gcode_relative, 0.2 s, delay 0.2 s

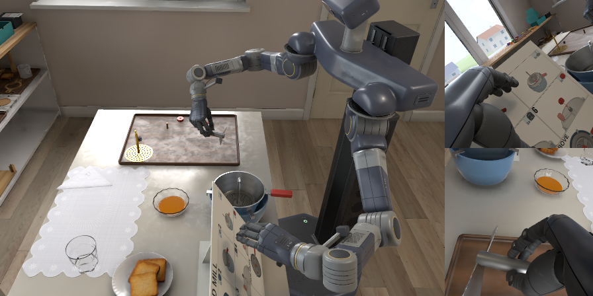R 408 -269 107, -37 22 -90, 59 81 -5, 14, tips 14 31 124, 24 58 125, 6 62 125, -10 41 58, -21 40 53. L 473 407 221, 15 -48 -87, -51 72 -48, 96, tips 15 12 123, 21 -106 124, 4 -106 125, -13 -107 122, -28 -104 102. Base. Camera 771 953 992, -25 -75 -61, -95 31 2

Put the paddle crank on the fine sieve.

T1 G91 G1 X5.6 Y18.0 Z26.3 A-3.4 B-6.8 C0.3 S0.1
T1 M100 (ring) 0.3 1.7 -0.7
